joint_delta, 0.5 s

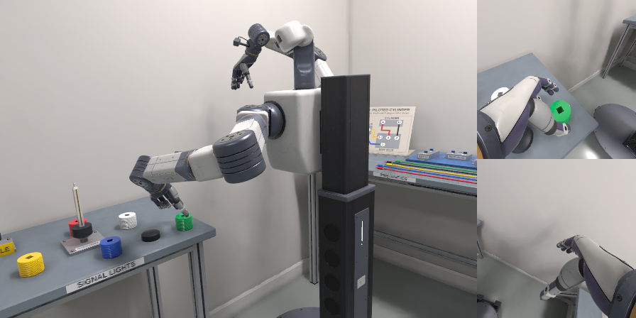R joints 132 27 -80 105 -83 101 -101, 430 -40 1260, 0 0 -100, 100 0 0, 96, tips 15 -12 123, 21 106 124, 4 106 125, -13 107 122, -28 104 102. L joints 96 137 -110 122 123 -62 -34, 211 427 887, -13 -48 -87, -96 27 0, 77, tips 15 -1 124, 24 -93 125, 6 -94 125, -10 -40 66, -21 -39 60. Torso joints 647. Base. Camera -720 919 1261, 77 -61 -21, -63 -77 -6

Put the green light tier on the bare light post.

L501499494497500502498501t500500500i500500500m500500500r500500500l500500500 B500500500
